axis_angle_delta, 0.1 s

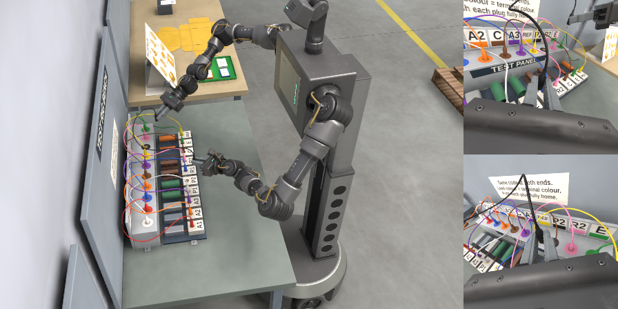R 637 -318 254, 79 44 -43, 49 -87 0, 12. L 510 -63 177, 66 -69 -29, -73 -69 0, 12. Base. Camera 655 1317 1494, -16 -71 -68, -97 23 -2

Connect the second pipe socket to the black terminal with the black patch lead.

right position: 5.0 1.3 -3.7; rotation: -0.09 0.09 -0.99 5.5; gripper: 0.0
left position: 2.7 -1.4 -3.7; rotation: -0.11 0.00 0.99 4.5; gripper: 0.0
base: 0.0 0.0 0.0
